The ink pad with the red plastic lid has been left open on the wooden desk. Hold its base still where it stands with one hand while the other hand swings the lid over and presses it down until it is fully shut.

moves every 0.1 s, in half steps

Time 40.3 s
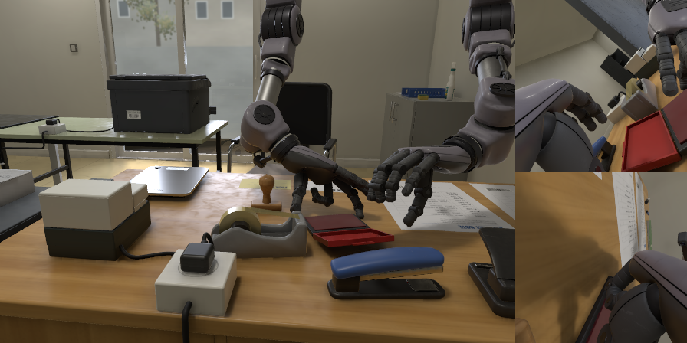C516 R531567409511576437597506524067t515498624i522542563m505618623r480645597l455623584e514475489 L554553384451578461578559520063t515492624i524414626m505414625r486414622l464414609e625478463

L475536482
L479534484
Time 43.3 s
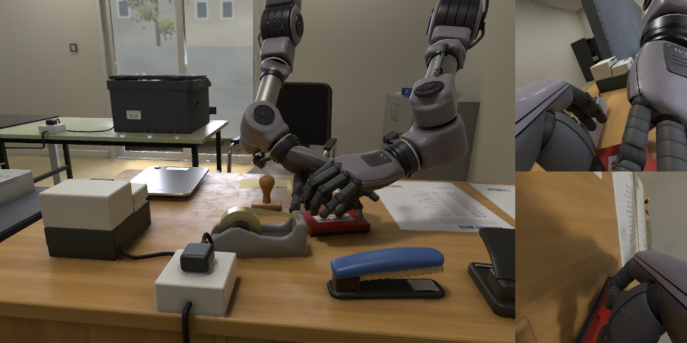C516 R531567409511576437597505524068t515496623i522542563m505617624r480645597l455623584e514475489 L530558399451586513583541538062t517492624i524414626m505414625r486414622l464414609e603477456

Lt496502500
hold
Lt495504500
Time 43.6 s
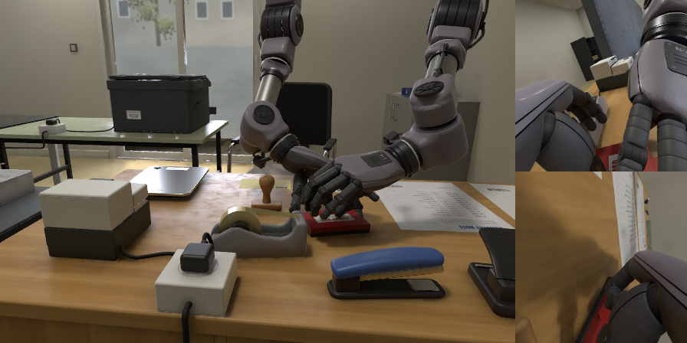C516 R531567409511576437597505524068t515496623i522542563m505617624r480645597l455623584e514475489 L530558399452587513583541538061t518490624i524414626m505414625r486414622l464414609e603477455

Lt494504500
Rt498496499m500509497 Lt494505500
Rt498493498m500515493 Lt494506500
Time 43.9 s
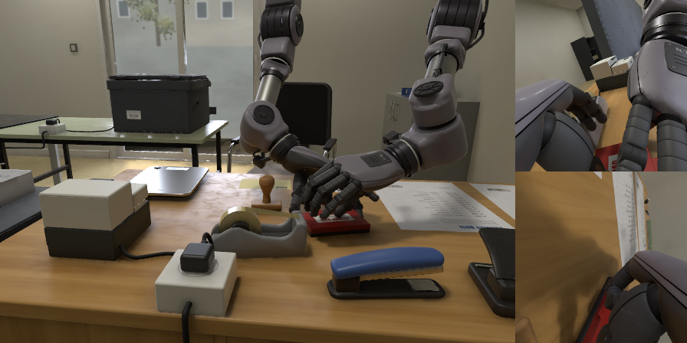C516 R531567409511576437597505524071t515495623i522542563m505620623r480645597l455623584e514475489 L530558399452587513583540538061t517490624i524414626m505414625r486414622l464414609e603477455

Rt497491499m500515493 L500508503498500501500t494506500
Rt499496500m500515492 Lt494507500
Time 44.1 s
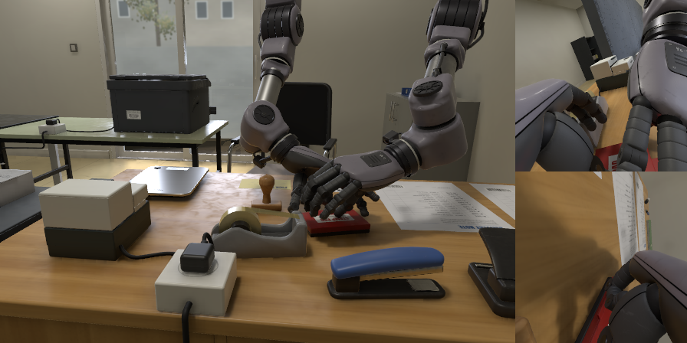C516 R531567409511576437597506524082t513489622i522542563m505631618r480645597l455623584e514475489 L530558399452587513583540539061t517490625i524414626m505414625r486414622l464414609e603477456

Rt500501501m500511493 L501508504t493507499
Rt500501501m500509495 Lt493508499
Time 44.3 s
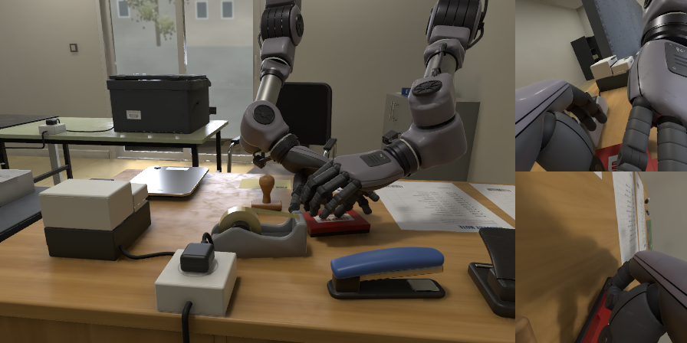C516 R531567409511576437597506524085t513490623i522542563m505639613r480645597l455623584e514475489 L530558399452587513583540539061t516490625i524414626m505414625r486414622l464414609e603477456

Rt500501501m500506496 Lt493508499
Rt500499500m500504498
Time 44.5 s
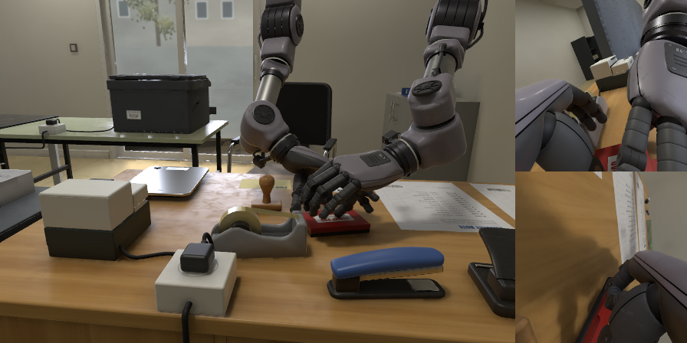C516 R531567409511576437597506524087t513490623i522542563m505642611r480645597l455623584e514475489 L529558399452587513583540539061t516491624i524414626m505414625r486414622l464414609e603477456

Rt500499499m500504497 Lt493509499
Rm500504498
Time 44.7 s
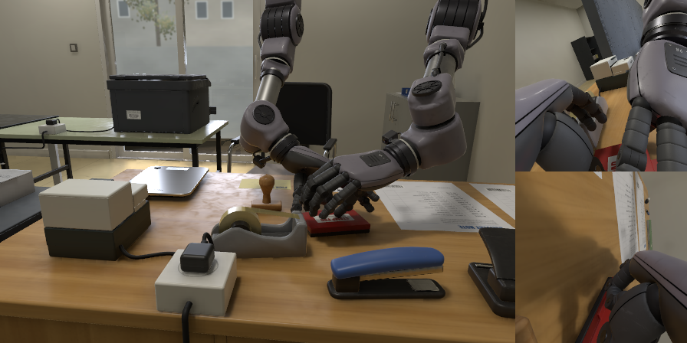C516 R531567409511576437597506524090t513488623i522542563m505645610r480645597l455623584e514475489 L529558399452587513583540539062t515491624i524414626m505414625r486414622l464414609e603477456

Rt500499500m500503498
Lt493510499
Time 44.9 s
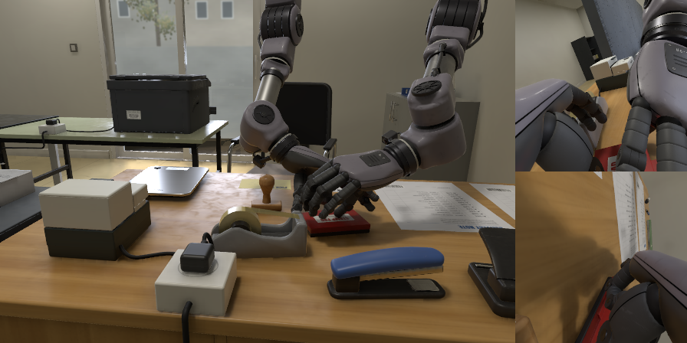C516 R531567409511576437597506524091t513488622i522542563m505647608r480645597l455623584e514475489 L529558399452587513583540539062t515491624i524414626m505414625r486414622l464414609e603477456

Rt500497499
R501498502t500499500 L504506502t493510499
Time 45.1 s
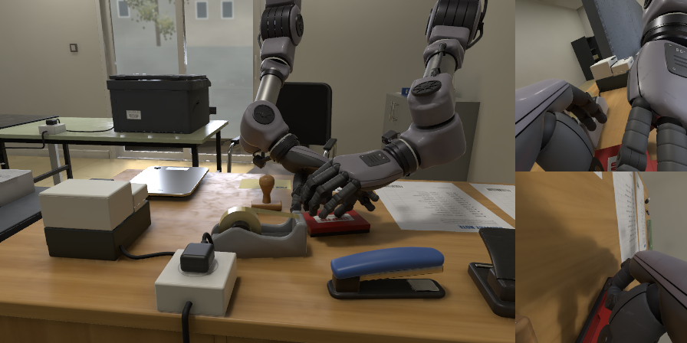C516 R531567409511576437597506524092t513488623i522542563m505647608r480645597l455623584e514475489 L529558399452587513583540539062t515491624i524414626m505414625r486414622l464414609e603477456

R500490500 L507494502t493510499
R500476500t500502501 L510476502
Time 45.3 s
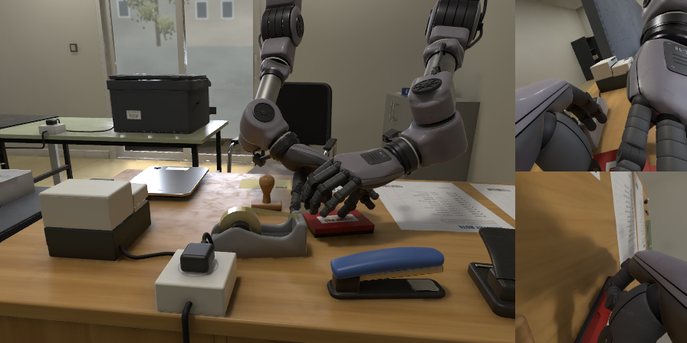C516 R531566409511577437597506524092t513487623i522542563m505647608r480645597l455623584e514476490 L530557399452587513583540538069t510498624i524414626m505414625r486414622l464414609e603477457

R498452504 L514448501
R493434511 L521424501t504496501
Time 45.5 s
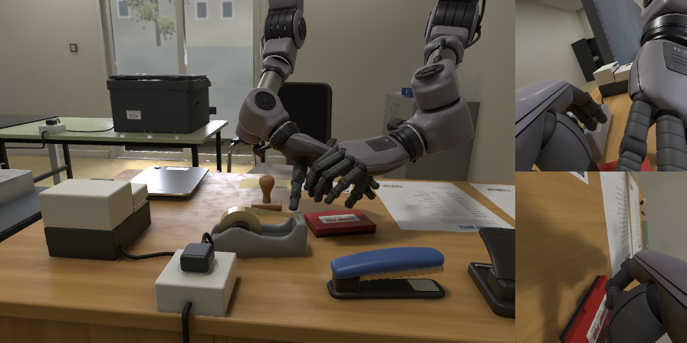C516 R530559410511577437597506524091t513488623i522542563m505647608r480645597l455623584e516477494 L532550399451587513583541538072t508501623i524414626m505414625r486414622l464414609e605477461

R488420523 L538416505t506493501
R484414531 L552416509t506493501
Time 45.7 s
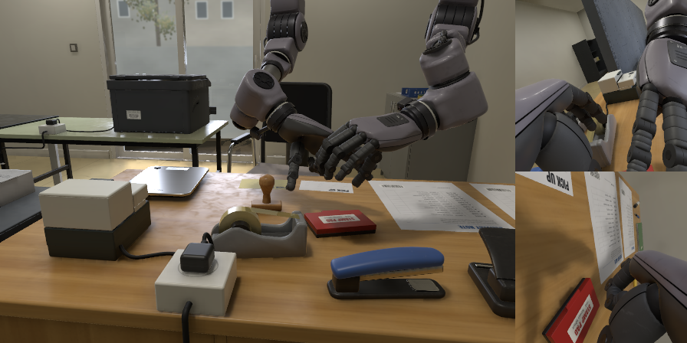C516 R529550413511577437597506524091t513488623i522542563m505647608r480645597l455623584e518478502 L537540400451587512583541538067t513496624i524414626m505414625r486414622l464414609e608478468

R482428538 L553432514
R484448537 L543448514t501498500
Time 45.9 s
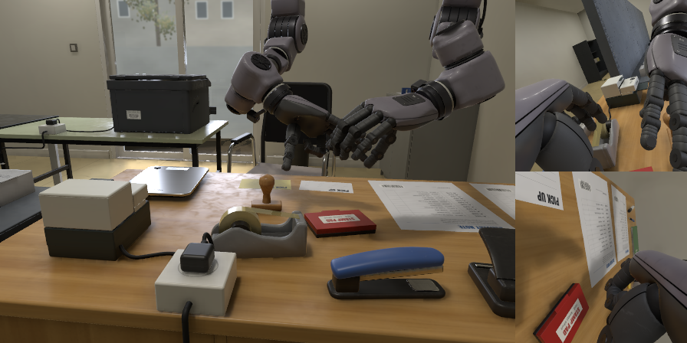C516 R527543417511577437597506524091t513488623i522542563m505647608r480645597l455623584e519478509 L542533402451587512583541538065t515494624i524414626m505414625r486414622l464414609e612478473

R489472522 L525472508
R495492507 L510492502
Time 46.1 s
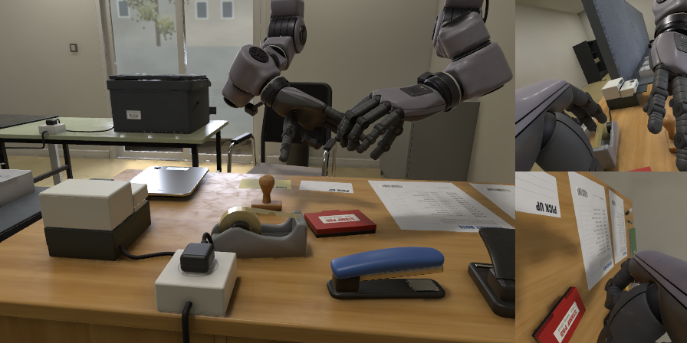C516 R526540419511577437597506524091t513488623i522542563m505647608r480645597l455623584e519478513 L544531403451587512583541538064t515493624i524414626m505414625r486414622l464414609e615477476

hold
hold
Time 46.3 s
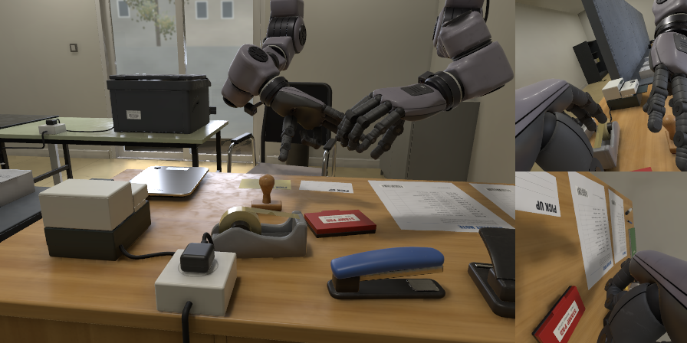C516 R526540419511577437597506524091t513488623i522542563m505647608r480645597l455623584e519478513 L544531402451586512583541538064t515493624i524414626m505414625r486414622l464414609e615477476

hold
hold
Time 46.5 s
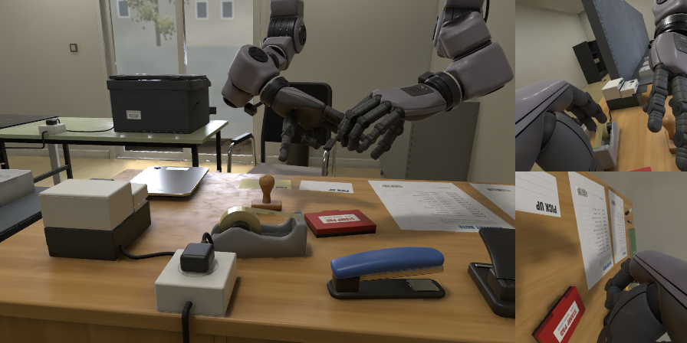C516 R526540419511577437597506524091t513488623i522542563m505647608r480645597l455623584e519478513 L544531402451586513583541538064t515493624i524414626m505414625r486414622l464414609e615477476

hold
hold
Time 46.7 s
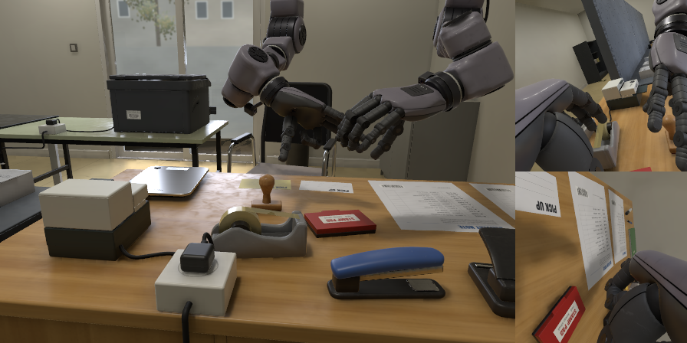C516 R526540419511577437597506524091t513488623i522542563m505647608r480645597l455623584e519478513 L544531402451586513583541538064t515493624i524414626m505414625r486414622l464414609e615477476

hold
hold
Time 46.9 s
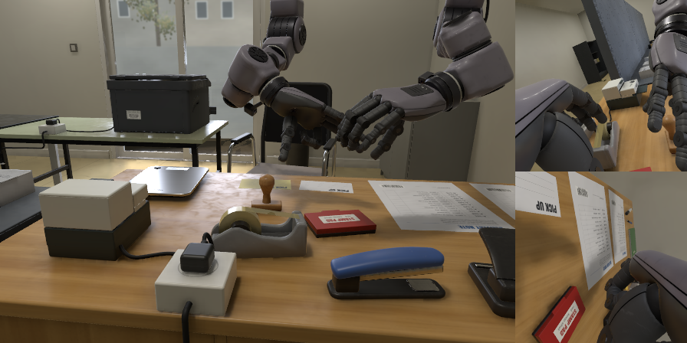C516 R526540419511577437597506524091t513488623i522542563m505647608r480645597l455623584e519478513 L544531402451586513583541538064t515493624i524414626m505414625r486414622l464414609e615477476

hold
hold
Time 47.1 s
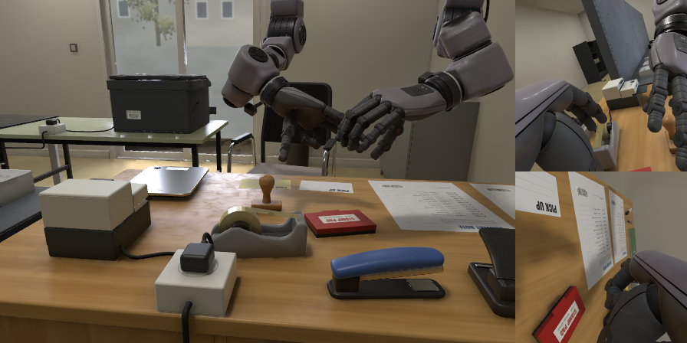C516 R526540419511577437597506524091t513488623i522542563m505647608r480645597l455623584e519478513 L544531402451586513583541538064t515493624i524414626m505414625r486414622l464414609e615477476

done
